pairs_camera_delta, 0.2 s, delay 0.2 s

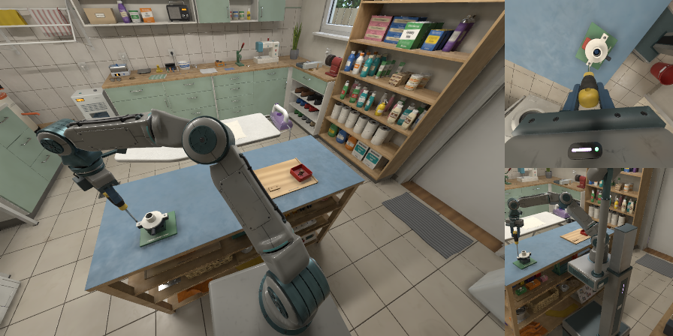R -454 94 550, -5 75 66, 85 38 -37, 31. Base. Head -18 44. Camera 709, 0 -72 -70

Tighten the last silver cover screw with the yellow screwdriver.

position x=+1 y=+1 z=+0 rotation rx=+0.2 ry=-38.9 rz=-37.1 grip=-9 | base forward=+0 left=+0 turn_left=+0.0
